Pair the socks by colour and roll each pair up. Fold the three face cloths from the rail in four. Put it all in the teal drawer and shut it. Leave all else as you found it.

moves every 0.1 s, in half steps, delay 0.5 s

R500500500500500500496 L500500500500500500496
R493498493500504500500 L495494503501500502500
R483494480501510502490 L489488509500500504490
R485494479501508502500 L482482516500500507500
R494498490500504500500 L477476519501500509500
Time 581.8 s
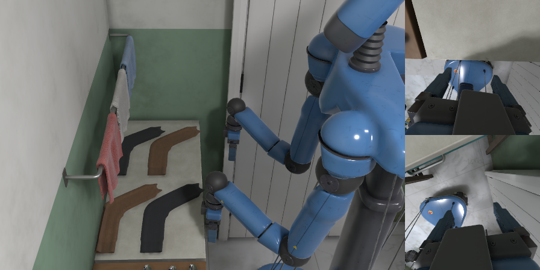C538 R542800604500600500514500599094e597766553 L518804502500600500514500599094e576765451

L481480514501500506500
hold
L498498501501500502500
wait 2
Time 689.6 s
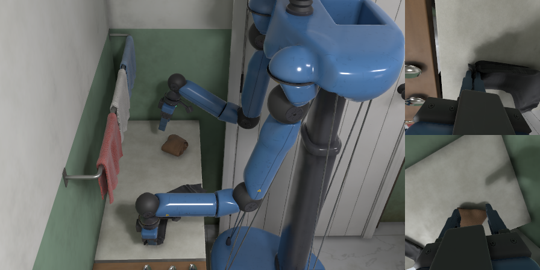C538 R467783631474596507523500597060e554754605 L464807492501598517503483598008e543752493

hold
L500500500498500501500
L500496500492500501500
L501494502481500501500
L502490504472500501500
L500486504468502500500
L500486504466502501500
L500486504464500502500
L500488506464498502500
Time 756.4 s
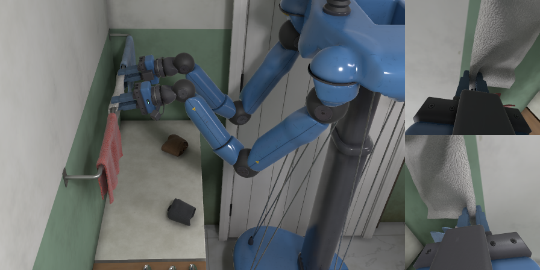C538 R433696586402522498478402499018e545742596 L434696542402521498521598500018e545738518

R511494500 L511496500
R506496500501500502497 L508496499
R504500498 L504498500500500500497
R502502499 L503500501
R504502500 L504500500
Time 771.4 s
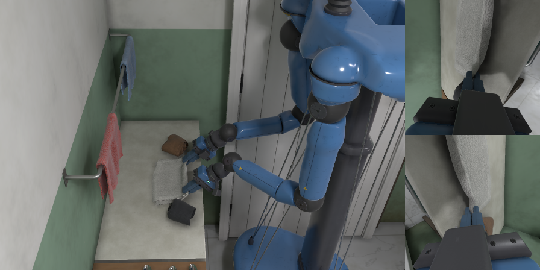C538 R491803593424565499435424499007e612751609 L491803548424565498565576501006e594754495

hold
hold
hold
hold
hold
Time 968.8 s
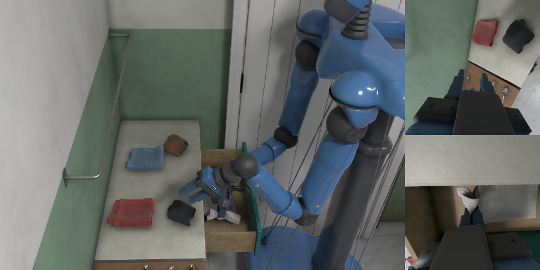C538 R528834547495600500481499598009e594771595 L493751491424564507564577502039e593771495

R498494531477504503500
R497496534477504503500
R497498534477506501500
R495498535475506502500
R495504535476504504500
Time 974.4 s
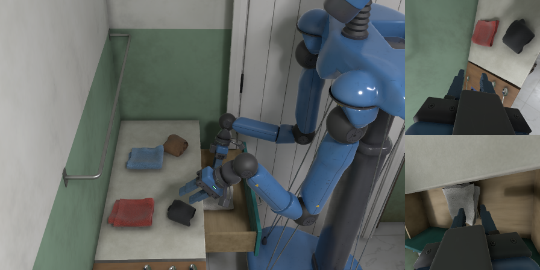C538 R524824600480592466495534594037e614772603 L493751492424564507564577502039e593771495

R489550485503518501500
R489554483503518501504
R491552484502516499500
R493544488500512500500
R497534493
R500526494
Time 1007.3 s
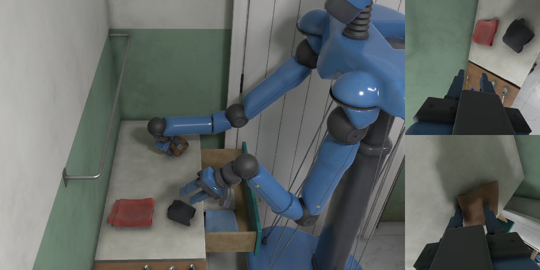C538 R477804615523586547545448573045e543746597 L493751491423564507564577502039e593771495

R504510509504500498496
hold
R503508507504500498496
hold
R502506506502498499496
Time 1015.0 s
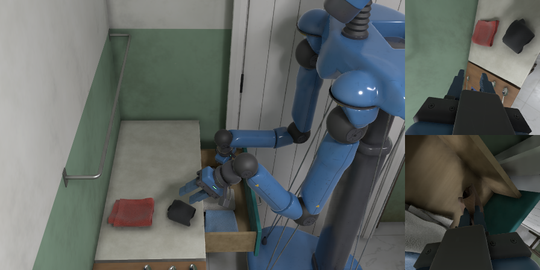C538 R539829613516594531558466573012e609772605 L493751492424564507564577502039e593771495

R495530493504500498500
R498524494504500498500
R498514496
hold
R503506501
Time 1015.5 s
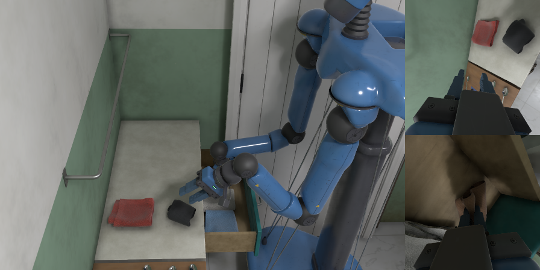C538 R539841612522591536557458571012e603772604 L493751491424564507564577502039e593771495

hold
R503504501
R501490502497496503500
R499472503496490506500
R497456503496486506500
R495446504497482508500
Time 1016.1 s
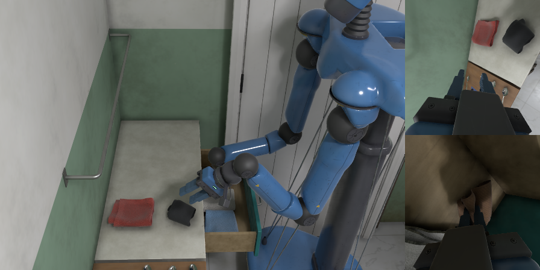C538 R538845611523590538556456570012e600772603 L493751491423564507564577502039e593771495

R493448505499480507500
R493456503500480506500
R487466505500478506500
R482476508502474506500
R474482511502470506500
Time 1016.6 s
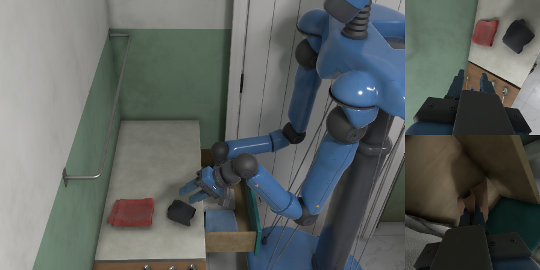C538 R537838612517591537552460576012e604772604 L493751492424564507564577502039e593771495

R466484512502466506500
R462484513502464506500
R462484513503464507500
R462488513501466508500
R464490513500468506500
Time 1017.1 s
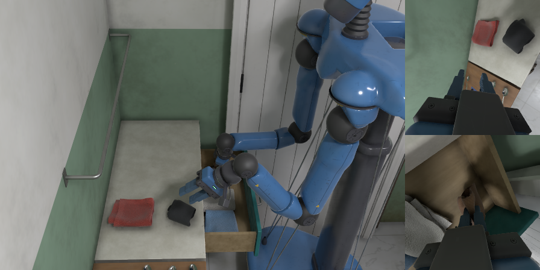C538 R533828613502592539536463585012e610772605 L493751492424564507564577502039e593771495

R470490510500474506500
R477492507500480504500
R488496503501488502500
R496498502
hold
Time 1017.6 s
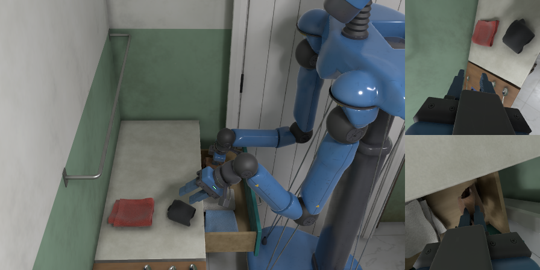C538 R523824617484591538509463592012e612772605 L493751491424564507564577502039e593771495

hold
hold
hold
hold
hold
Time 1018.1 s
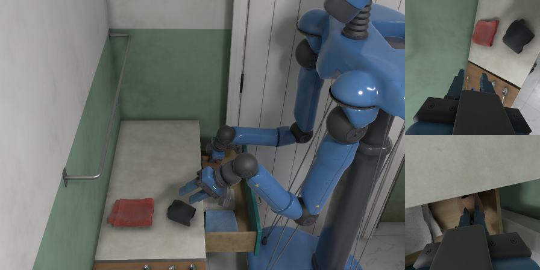C538 R519823618477590536498463593012e612772605 L493751492424564507564577502039e593771495

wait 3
R498506501512498502500
R499516503522498502500
R499522503529498501500
R497526503534498503500
R498526505536498503500
R500524504534498503500
R499520503529498503500
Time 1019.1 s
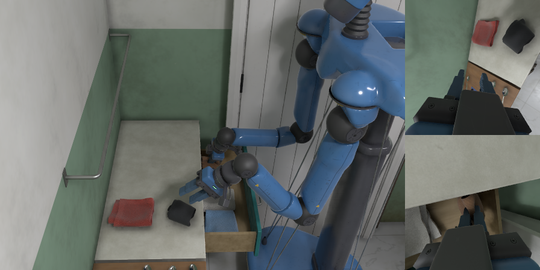C538 R519824618476588541498457590012e612772605 L493751492424564507564577502039e593771495

R499516503524498501500
R499508503513498501500
hold
hold
hold
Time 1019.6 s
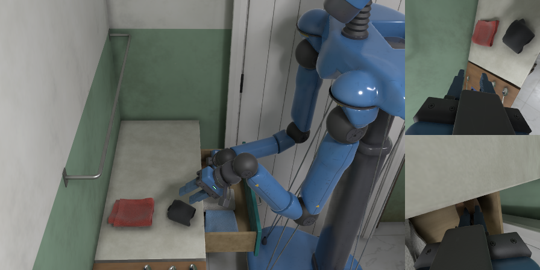C538 R518831620474571566499432573012e609772605 L493751492424564507564577502039e593771495

hold
hold
hold
hold
hold
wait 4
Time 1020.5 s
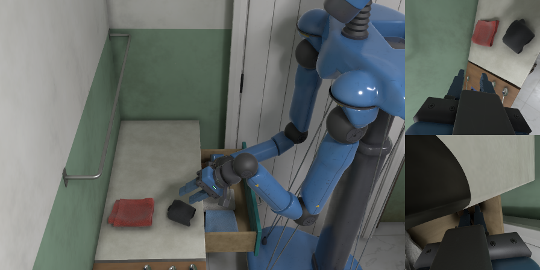C538 R518833620472565571498426567012e606772605 L493751492424564507564577502039e593771495

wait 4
R500510500503500501500
R500522500504500500500
R500526500506500500500
R499524498
R500518489
R501512480497500499500
R502508473493500499500
R500508470491500499500
R500508468489500500500
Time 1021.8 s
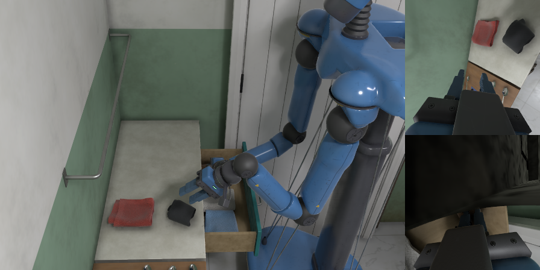C538 R518837620472562573499424565012e604772604 L493751492424564507564577502039e593771495

R500510470487500501500
R499510472485500500500
R499510477485500500500
R499508481487500499500
R498508486487500499500
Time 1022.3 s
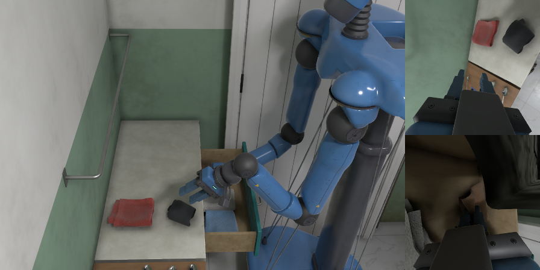C538 R518840613473566570498427568012e602772603 L493751492424564507564577502039e593771495

R500508489485500500500
R501508491485500500500
R500508494489500500500
R500506496491500499500
R501504497
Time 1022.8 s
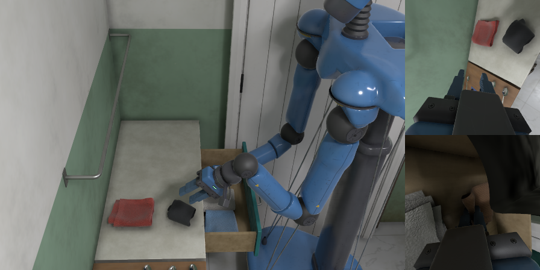C538 R518843607473575561498436577012e602772603 L493751492424564507564577502039e593771495

hold
hold
R500502500498500501500
hold
hold
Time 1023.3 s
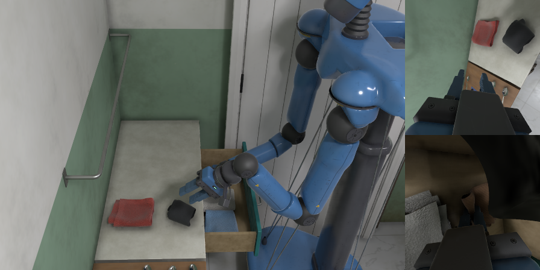C538 R518845605473581553498445583012e603772603 L493751492424564507564577502039e593771495

hold
R496502500499498503500 L499504503501498497500
R491502499498496505500 L498508505504494494503
R489502500499494507500 L498510505506492493500
R488502503499494509500 L499510507506492493500
R487502501499494509500 L499510507506492493500
R490500502499496509510 L497512508508492492500
R494498507 L497514508507492491500
R498498510499498503520 L497514508507492491500
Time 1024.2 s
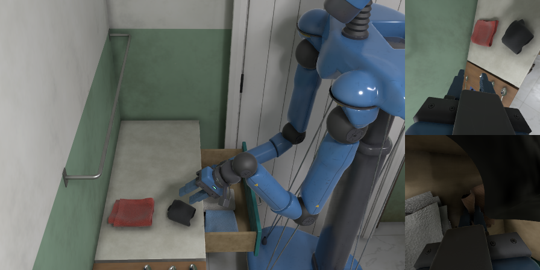C538 R517845605471581552498446584012e604772604 L493751492425566506566575504039e592770495

R498496510 L497514508507490491500
R500494511500500500530 L498516510509488490503
R500494511 L498516510509488490500
R500494506500500500505 L498516510509490490500
R499494498 L498518510510490487500
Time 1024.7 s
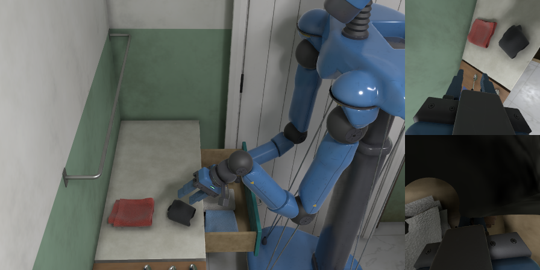C538 R515844606464578551499445584012e606772604 L492755494429570505570570514042e590770495

R500494489 L496518510510488487500
R499492481 L496516510510488487500
R499488477 L498518512510488487500
R501486476 L498518512511486489503
R502484478497500499503 L496520512510486487500
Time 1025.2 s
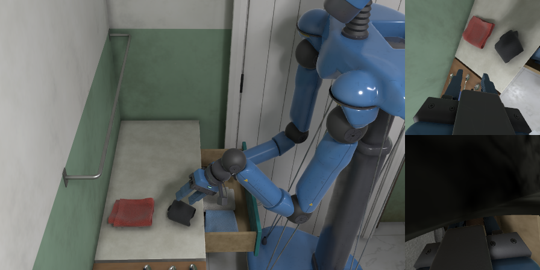C538 R514843608463578550499446584044e607772605 L492759496436576504574561527045e587769496

R506474482495498498500 L496520510510488487500
R513462484488494498500 L496520510510488487500
R524448486481490497500 L498518512510486487500
R530438488476488495500 L498518512512486486500
R534436488474488494500 L498520512512486486500
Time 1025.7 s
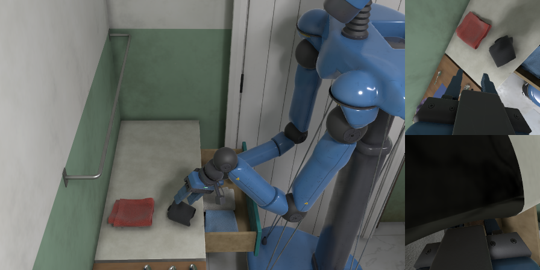C538 R514840603463578550499445584044e606772605 L491764499445583504577549541045e583768497

R536440487474486494496 L496520512510486487503
R535446490478484494500 L496518512510486487500
R535452490485480495500 L496518510512488486504
R534454488490472496500 L496520510510488487500
R536456487493466494496 L496518510511486489500
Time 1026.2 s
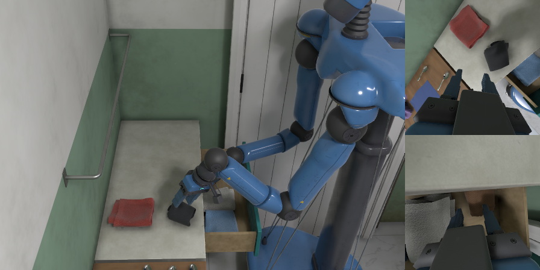C538 R519829599463585537491457590047e614772608 L490770502455589507576535555048e579767497

R537460489495464493500 L498518512511488489500
R536468492498464494497 L498516510509490490500
R536476492498464496500 L498516510509490490500
R538482493498462496500 L498516510509488490503
R543488493501462497500 L497516508509488490500
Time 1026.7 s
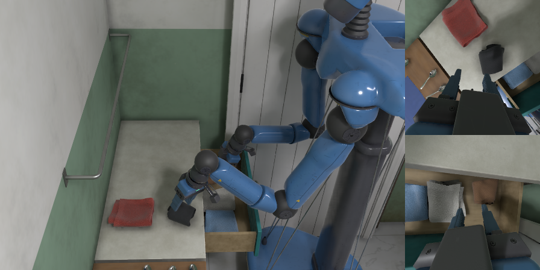C538 R529814595463592513472475593043e626770611 L488776505465593510571519567052e575766498

R547494494502462499500 L498514510509490490500
R550500495501462502500 L499514509507490491500
R552502496501464502497 L499514507507490491500
R552502496502464504500 L499512507507492491500
R555504497502462504496 L497512508508492492500
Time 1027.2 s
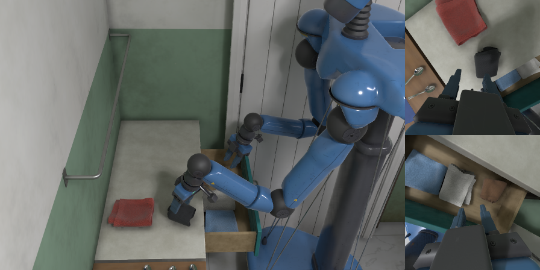C538 R539806593465594498441480578036e635767611 L488780508473595515564506576052e572765498

R555506497502462504500 L497512508508492492500
R552506496502464504500 L499512507508492492503
R550506496502464504500 L498512505505490491500
R547510498500466506500 L499512507505490491500
R538520497501470508500 L499512507508492492500
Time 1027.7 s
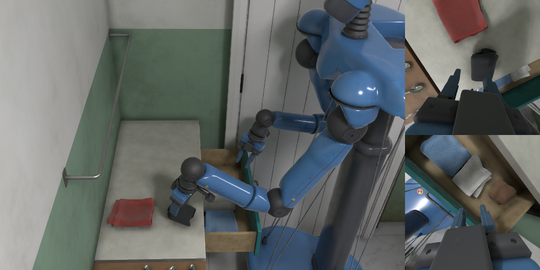C538 R553805591467593487418478552036e650760612 L487784511480596520557494582055e570763497

R532532498502474510497 L498510505508492492500
R525542498502478510500 L496510506506494493500
R523550499502482510500 L497510508504494494500
R519548499502484510500 L498508505504494494500
R514538498501488508500 L500506504505494496500
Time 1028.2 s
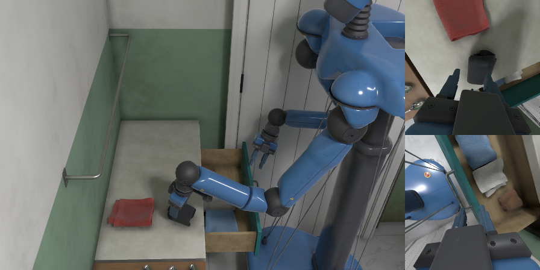C538 R567807591469592477406473521032e665750607 L486788513486596525549485586058e568762497

R508520499502494504500 L501504502
R503506501
hold
hold
L500506500506502493500
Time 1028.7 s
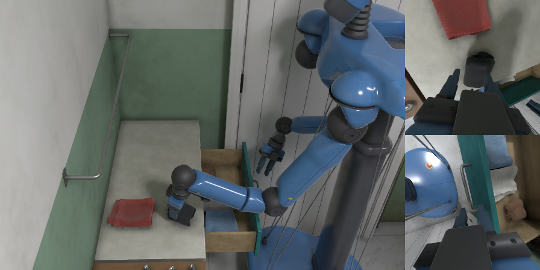C538 R574819590465590472407464501029e670745596 L486791514491595529542477588058e566762497

L500514500512502486503
L501520497515502483500
L500522496517504482504
L501522497515504483500
L500518500514504486500
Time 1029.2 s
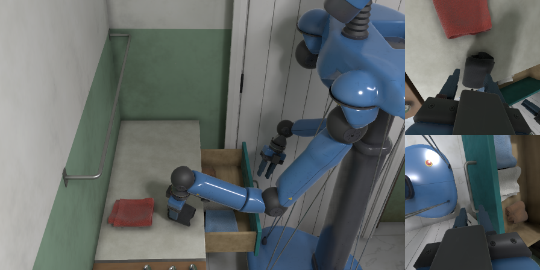C538 R575821590464589472407463499029e670744593 L486791515491595530541476588058e567762497

L501518502510504487500
L501518502507502491500
L503516501506502493500
L501514502506502493500
L501514502504502494500
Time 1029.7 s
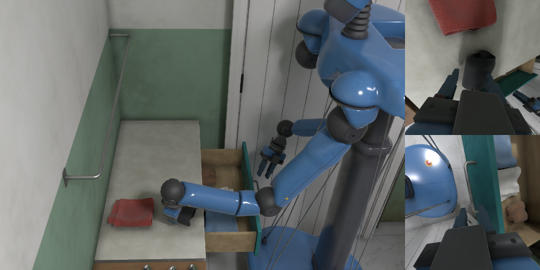C538 R574821590464589472407463499029e670744593 L486797514506590542538459583062e561758494

L502512504503502497496
L502508506
L503504507
L505506511
R500500500 L508508514501500497500
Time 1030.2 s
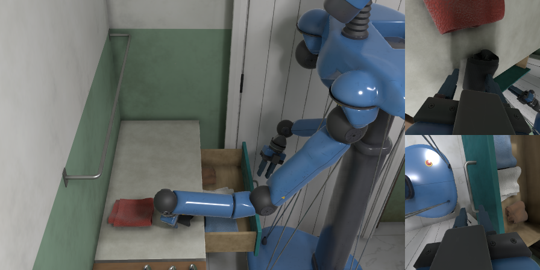C538 R575821590464589472407463499029e670744593 L486801515515586549536449578062e557755492

L507508512501500497496
L508512514
L506512515502500499496
L508514518
L508514518504500500496
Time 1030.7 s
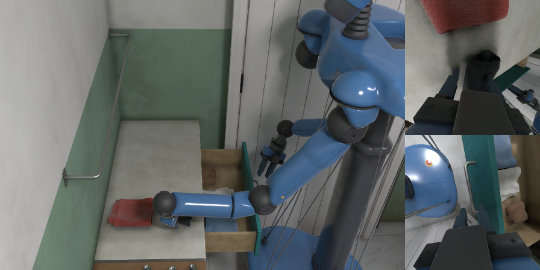C538 R575821590464589472407463499029e670744593 L487803516517585550536448577058e556755493

L508516520
L507514517504500498496
hold
L505512511504500498496
hold
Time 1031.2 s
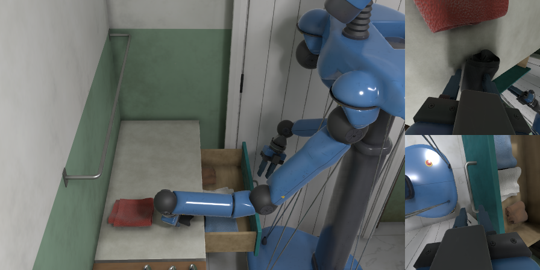C538 R575821590464589472407463499029e670744594 L487804517517586548536449578051e557756494

L504510509504500498496
hold
L501508508504498500496
hold
L502508504502500499496
